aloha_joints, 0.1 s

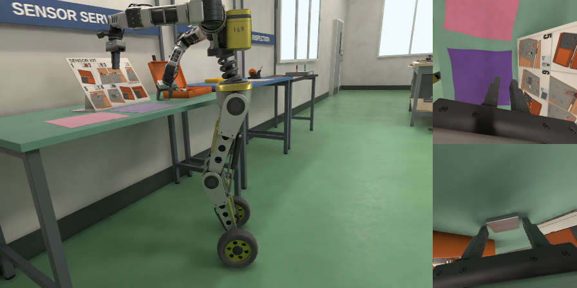R joints 81 52 -127 120 -148 85 141, 381 -322 839, 37 -49 -79, 80 60 0, 66. L joints 89 -4 -82 53 -104 98 104, 539 -22 1031, 10 12 -99, 74 -67 -1, 20. Torso joints 458. Base. Camera 22 1366 1011, 3 -96 -28, -100 -1 -5
[1.558, -0.067, -1.439, 0.933, -1.815, 1.717, 1.809, 0.18, 1.415, 0.909, -2.208, 2.090, -2.580, 1.480, 2.464, 0.60, 0.458, 0.000, 0.000, 0.000]

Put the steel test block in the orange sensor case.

[1.558, -0.067, -1.438, 0.934, -1.814, 1.717, 1.809, 0.18, 1.332, 0.821, -2.213, 2.077, -2.699, 1.656, 2.564, 0.60, 0.458, 0.000, 0.000, 0.000]
